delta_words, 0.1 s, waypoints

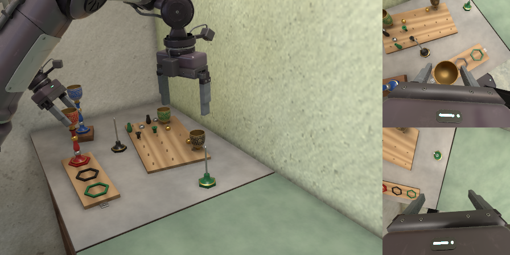R -34 294 773, 0 100 0, 76 0 -65, 110. L -397 413 1029, 57 82 -5, -8 -1 -100, 71. Base. Camera 1406, -3 42 91, 100 6 0

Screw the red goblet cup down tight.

R right 1 down 1 tipaway 0 L left 3 down 2 away 4 tipnear 4 ccw 34 tipleft 16 B500500500
